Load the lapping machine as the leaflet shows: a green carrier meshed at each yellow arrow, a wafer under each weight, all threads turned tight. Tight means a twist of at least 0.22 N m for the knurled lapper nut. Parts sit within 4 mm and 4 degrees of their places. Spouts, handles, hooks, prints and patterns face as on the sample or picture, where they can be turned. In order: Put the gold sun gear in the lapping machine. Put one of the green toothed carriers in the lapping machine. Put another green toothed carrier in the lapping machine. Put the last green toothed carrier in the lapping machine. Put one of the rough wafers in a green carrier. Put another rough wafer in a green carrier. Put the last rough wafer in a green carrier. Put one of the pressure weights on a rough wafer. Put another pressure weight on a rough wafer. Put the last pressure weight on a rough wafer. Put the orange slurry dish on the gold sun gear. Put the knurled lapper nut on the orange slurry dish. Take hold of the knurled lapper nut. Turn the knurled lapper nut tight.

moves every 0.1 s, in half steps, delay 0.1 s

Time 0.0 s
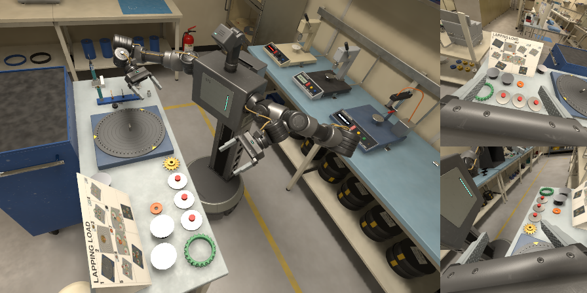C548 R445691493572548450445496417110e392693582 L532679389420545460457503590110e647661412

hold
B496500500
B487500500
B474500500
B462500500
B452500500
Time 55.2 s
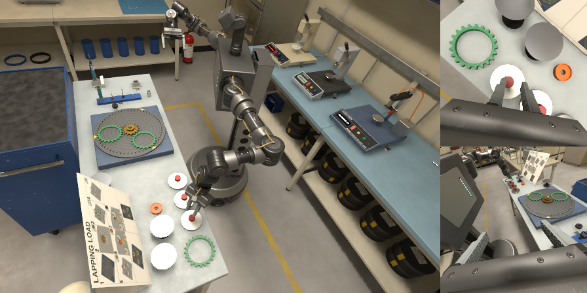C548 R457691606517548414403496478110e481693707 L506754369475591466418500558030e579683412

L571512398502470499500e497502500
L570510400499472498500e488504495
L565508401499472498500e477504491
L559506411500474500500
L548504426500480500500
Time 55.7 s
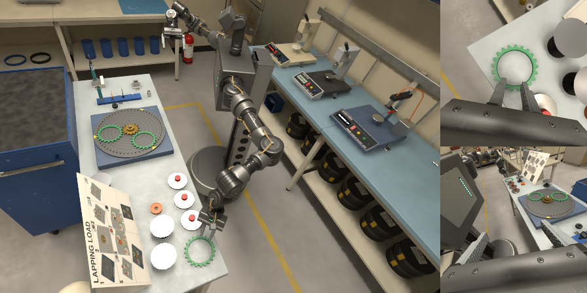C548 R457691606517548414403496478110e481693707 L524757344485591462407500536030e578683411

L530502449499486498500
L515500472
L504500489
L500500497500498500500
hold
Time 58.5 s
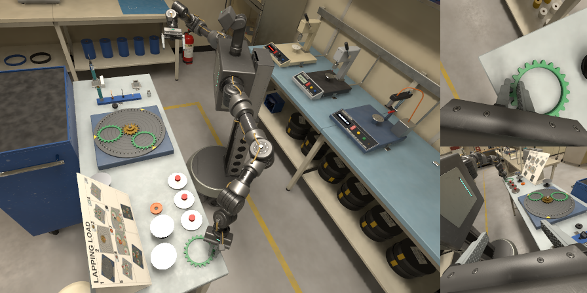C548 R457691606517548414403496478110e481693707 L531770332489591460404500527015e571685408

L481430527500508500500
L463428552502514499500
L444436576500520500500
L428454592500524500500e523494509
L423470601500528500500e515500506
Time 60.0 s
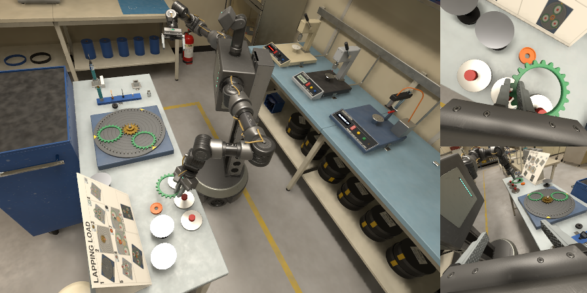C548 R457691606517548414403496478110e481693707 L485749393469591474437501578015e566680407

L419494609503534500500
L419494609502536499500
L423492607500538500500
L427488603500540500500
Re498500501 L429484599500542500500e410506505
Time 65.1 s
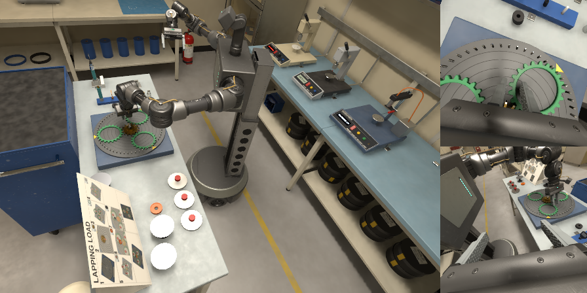C548 R457691606517548414403496478110e481693707 L400753513479591535586500552028e462683450

hold
L500500500
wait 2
L505494488500496500540
L512490471500492500540
L525486443500486500540
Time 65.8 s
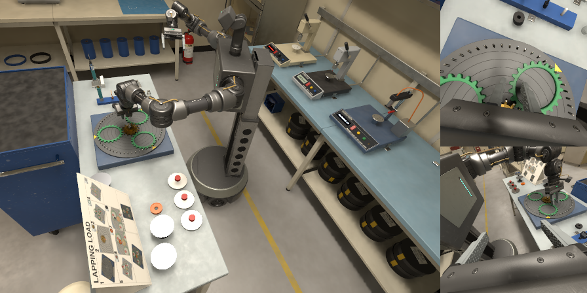C548 R456691606517548414403496478110e481693707 L401752511478592534585500553039e463682450

L534488419501478502540
L541488400501470502540
L545490392501464502535
L546492390500460500500
L543494393500460500500e575494434
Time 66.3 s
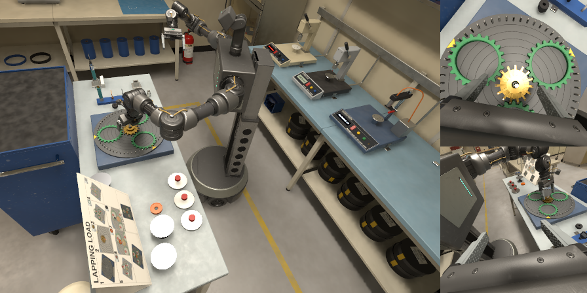C548 R457691606517548414403496478110e481693707 L410749489470591528570501572110e476682433

L540496398502460499500
L540496401501458502500
L540496404501458502500
L538496408500458500500
L538496408500458500500
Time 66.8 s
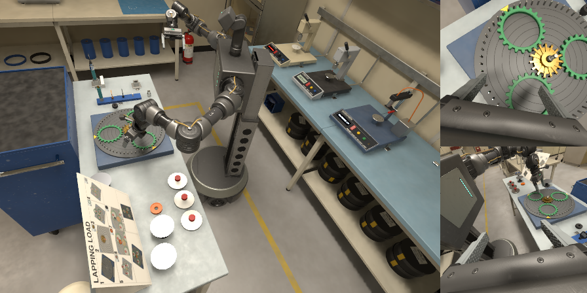C548 R457691606517548414403496478110e480693707 L420748464461590517540500592110e495682418

L536496412500458500500
L536498412501458502500
L536498409500458503500
L536498409498460501500
L539496410498460501500
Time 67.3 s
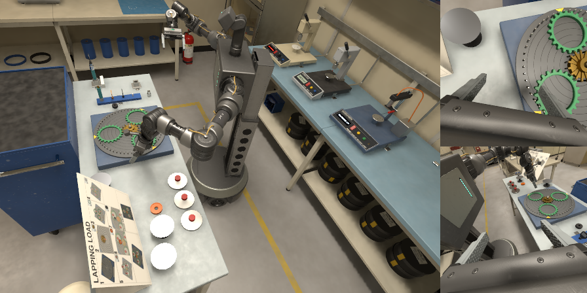C548 R457691606517548414403496478110e480693707 L429747441456590502505500600110e510683411

L539496407500458500500e551492486
L541498406500458500500
L543498402498458501500
L546498399498458501500
L548496392498460501500
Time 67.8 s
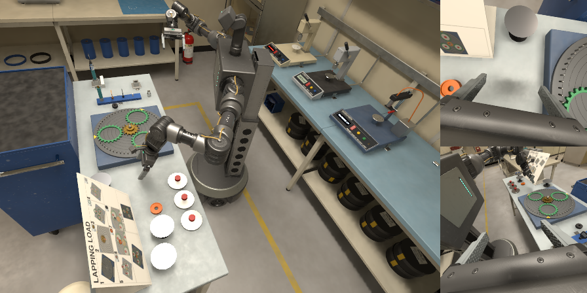C548 R457691606517548414403496478110e481693707 L440747418458590486469500595110e524682407

L550498388498462501500
L551498387498466501500
L551498387498470501500
L551496387497472503500
L551498387497472503500
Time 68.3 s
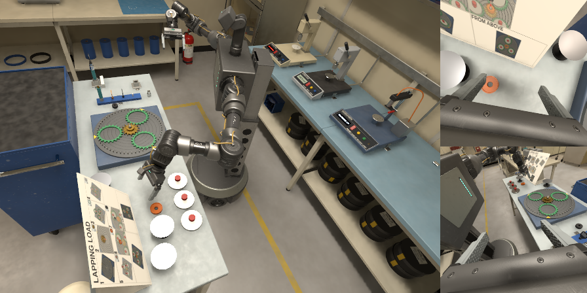C548 R457691606517548414403496478110e481693707 L452746390463589474442500582110e536684405

L551498387498472501500
L551498387498472501500
L552498388498472501500
L551498387498472501500
L551498387498472501500
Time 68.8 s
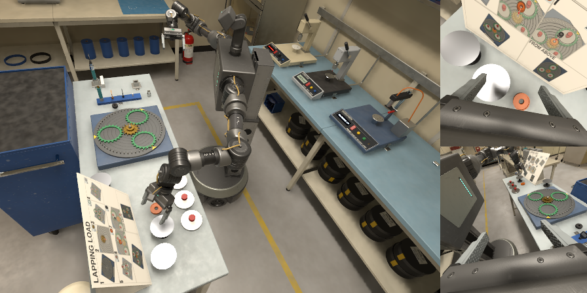C548 R457691606517548414403496478110e481693707 L465746362469588465424500566110e544684405

L551498387497474500500
L551498389496476501500
L546500396496480501500
L540500411498486501500
L530500430498492501500
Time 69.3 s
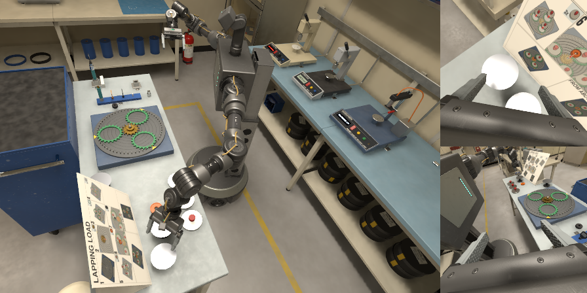C548 R457691606517548414403496478110e481693707 L478746334476588458413500549110e540684405

L516498457498496501500
L505498481497498500500
L499498493499498498500
hold
hold
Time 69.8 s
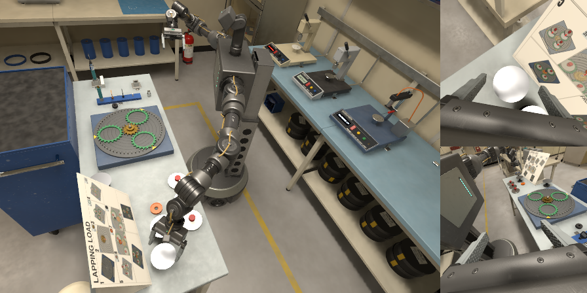C548 R457691606517548414403496478110e481693707 L481746326478587457411500546110e533684405

hold
hold
L502510499
L500522497
L498538494
L496548493
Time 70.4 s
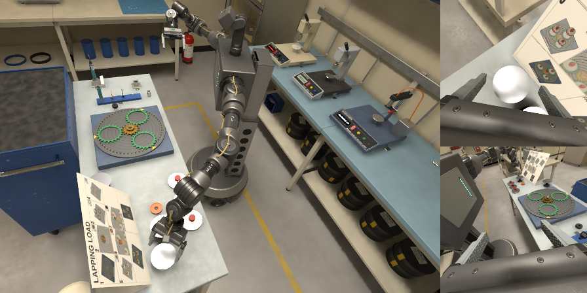C548 R457691606517548414403496478110e481693707 L481748326478587457411500546110e532684405

L498550494
L497540497
L500524500
L500510500
hold
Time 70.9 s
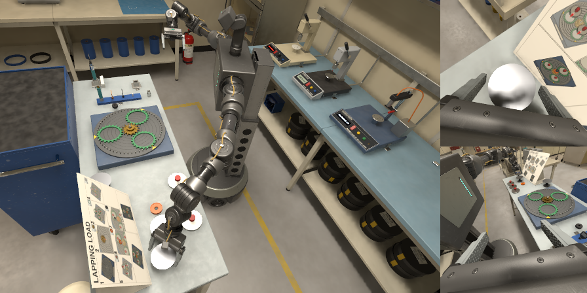C548 R457691606517548414403496478110e481693707 L480758325478587457411500546110e529688406

L500502500
hold
hold
hold
L501498502500500500497
hold
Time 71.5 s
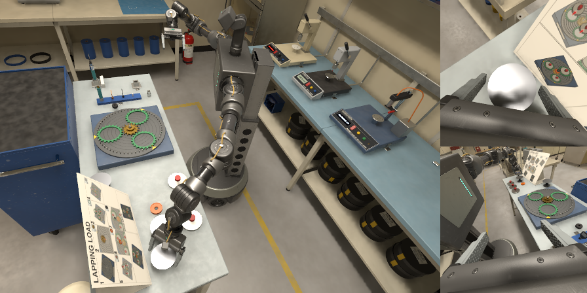C548 R457691606517548414403496478110e481693707 L481758325478587457411500546110e529688406

hold
L500500500500500500497
hold
L498500501500500500497
hold
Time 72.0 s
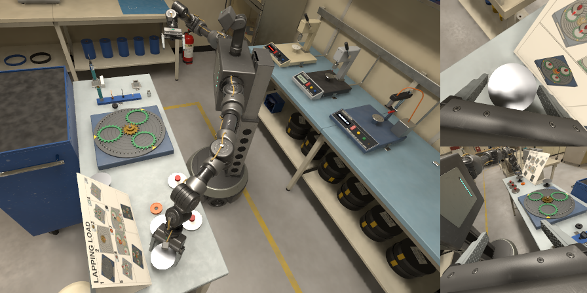C548 R457691606517548414403496478110e481693707 L481758325478587457411500546104e529688406

L500500500500500500497
hold
L500500500500500500497
L498494501
L498482504500502500500
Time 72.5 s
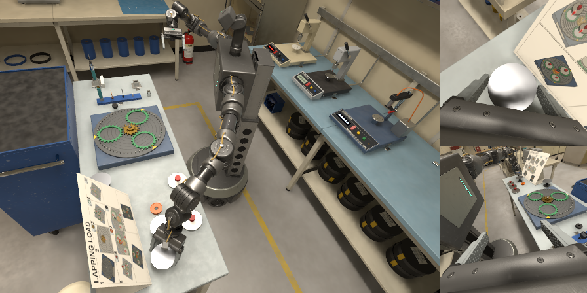C548 R457691606517548414403496478110e481693707 L481758325478587457411500546099e529688406

L489474517500504500500
L475472539500506500500
L458474562500508500500
L448476578500512500500
L437478592501516502500
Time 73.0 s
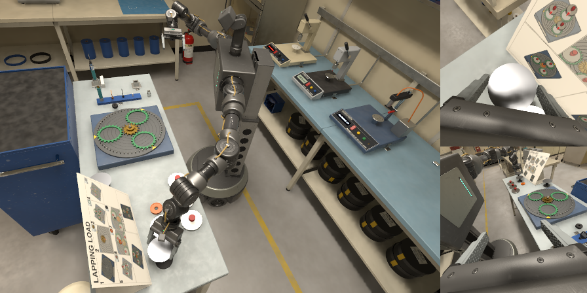C548 R457691606517548414403496478110e481693707 L476753332476587458413500549099e534686405

L433478598501520502500
L429478602500524500500
L430480600500524500500
L430482603502524499500
L431482605503526500500
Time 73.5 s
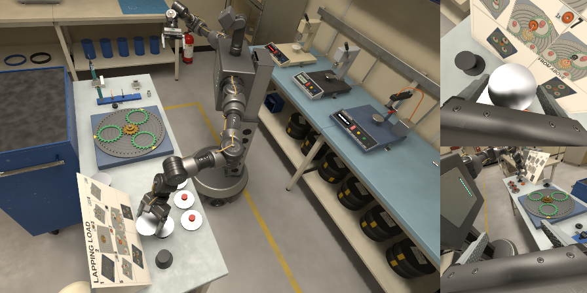C548 R457691606517548414403496478110e481693707 L459748356469587462423500563099e537685405

L431482605502526499500
L434484602503526497500
Re500502500 L431484605505526496500e447494508
L433486603505526496500e441490510
L435488607503528495500
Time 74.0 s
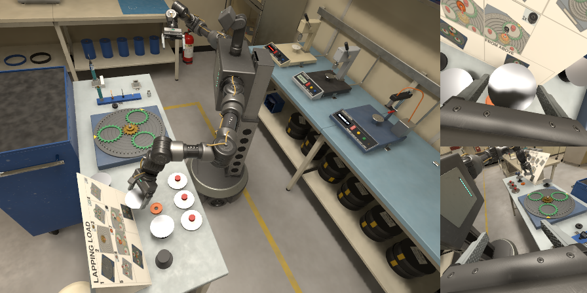C548 R457691606517548414403496478110e481693707 L442744382463588471438500579099e528685406

L437494608505528493500
L439498608505528493500e431488521
L441506610504528492500e430476525
L441510610504528492500e429470528
L442512609505528491500e426470533
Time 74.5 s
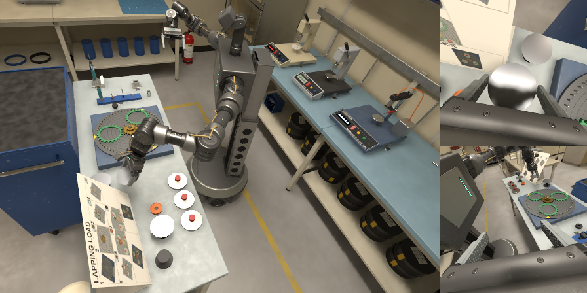C548 R457691606517548414403496478110e481693707 L427742408462591483459500591099e511681410

L442510609505526491500e420468541
L441512607502526490500
L439510608501526492500
L439512608502526490500e415482561
L440510605501524492500e414480569
